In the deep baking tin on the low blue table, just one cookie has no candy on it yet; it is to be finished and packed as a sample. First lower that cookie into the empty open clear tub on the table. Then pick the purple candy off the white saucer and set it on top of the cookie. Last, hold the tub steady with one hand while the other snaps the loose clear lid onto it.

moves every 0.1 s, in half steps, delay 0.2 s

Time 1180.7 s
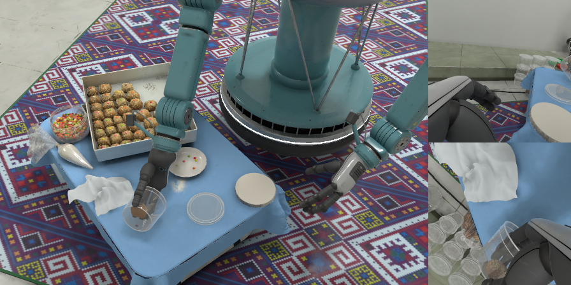C546 R464694388469506405501600506028t515525625i521568626m504569626e496613475 L560705410426565518524500597092t515507624i521400625m504400625e627612444

R500500503497500502500
Re489500505
R501498502497500500500
R501500504497500500500
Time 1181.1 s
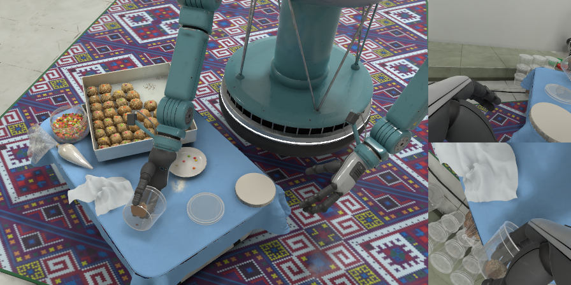C546 R464694389469503405500600503028t515525625i521568626m504569626e495613476 L560705410426565518524500597092t515507624i521400625m504400625e627612444

hold
R501500502498500501500
R501500502497500502500
hold
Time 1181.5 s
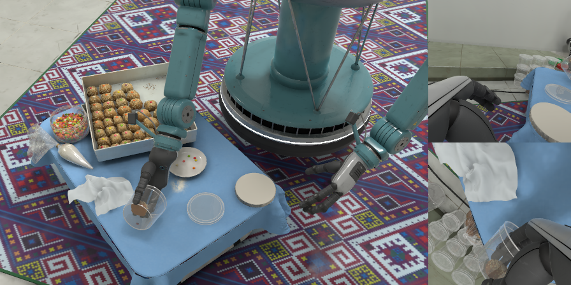C546 R464694389469501405499600502028t515525625i521568626m504569626e494613476 L560705410427565518524500597092t515507624i521400625m504400625e628612444

R498500501497500500500
R501498502497500500500
R501498502496500501500
R501500502t500506499
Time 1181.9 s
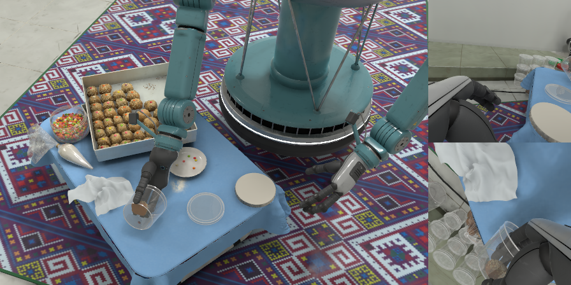C546 R464694389469499405499600499028t515525625i521568626m504569626e493613476 L560705410427565518524500597092t515507624i521400625m504400625e628612444

R500500503497500502500
hold
R501500502497500500500i499497499e489498498
R501500502496500501500e486498498
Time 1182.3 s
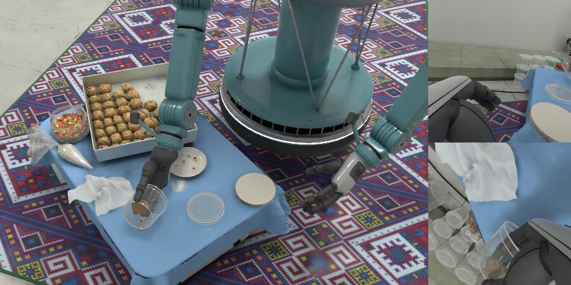C546 R464694390469496405498600497028t515525625i521568626m504569626e493613476 L560705410427565518524500597092t515507624i521400625m504400625e628612444

Re490498497
R500498500498500501500
R500498503498500501500
hold
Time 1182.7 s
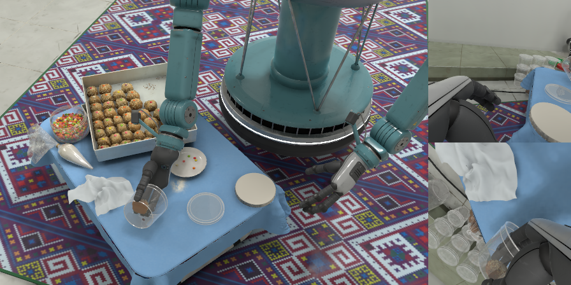C546 R464693390469494405497600495028t515525625i521568625m504569626e491613476 L560705410427565518524500597092t515507624i521400625m504400625e628612444

R501502502498498501500
hold
hold
hold
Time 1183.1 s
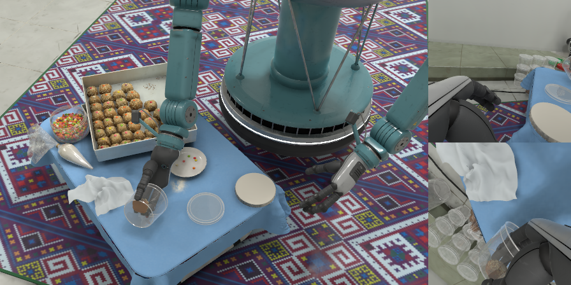C546 R464693390469493405497600494028t515525625i521568625m504569626e490612475 L560705410427565518524500597092t515507624i521400625m504400625e627612444

hold
hold
hold
hold
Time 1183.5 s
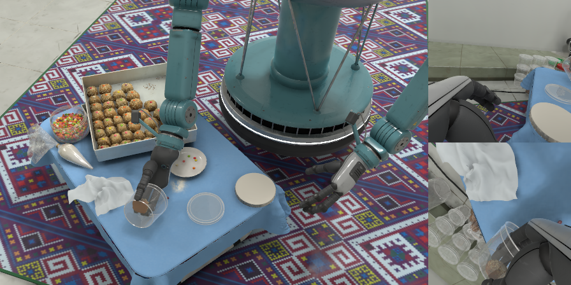C546 R464693390469493405497600494028t515525625i521568625m504569626e490612475 L560705410426565518524500597092t515507624i521400625m504400625e627612444

hold
hold
Rt499506498
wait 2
Rt500506499
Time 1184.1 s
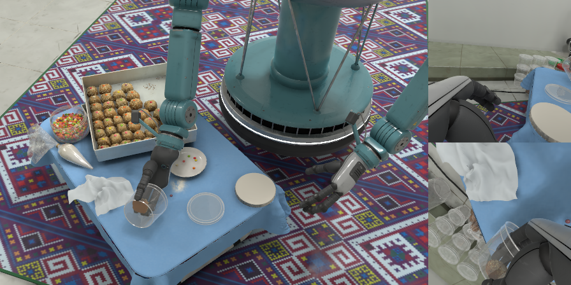C546 R464693390469493405497600494028t514525624i521568625m504569626e490612475 L560705410427565518524500597092t515507624i521400625m504400625e627612444

Rm500496498
hold
hold
hold
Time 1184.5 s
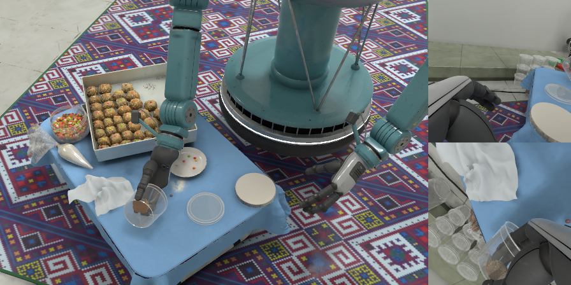C546 R464693390469493405497600494028t514525624i521568625m504568625e490612475 L560705410427565518524500597092t515507624i521400625m504400625e627612444

hold
Re512500499
Rt501506499
Re516500498
